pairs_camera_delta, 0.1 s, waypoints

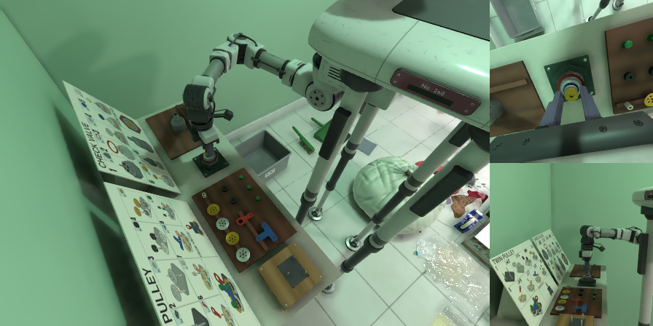R -127 -46 868, 2 60 80, 54 67 -51, 31. Base. Camera 744, -1 -60 -80

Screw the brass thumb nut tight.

position x=+0 y=+0 z=+0 rotation rx=+0.1 ry=+0.2 rz=+0.3 grip=-31 | base forward=-1 left=+0 turn_left=+0.0
